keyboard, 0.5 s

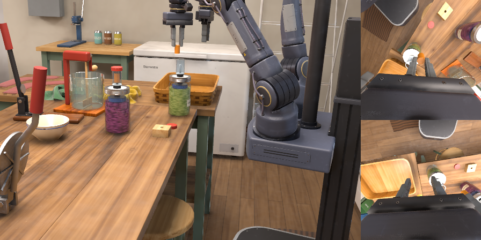R 112 208 1862, -1 100 0, -22 -1 -97, 54. L -6 215 1730, 0 100 -1, -93 0 -37, 20. Base. Camera 530, 1 29 96, 100 -3 0

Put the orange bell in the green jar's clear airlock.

R> d70 f55 w42 e7 L> d15 f14 w63 q3 x3
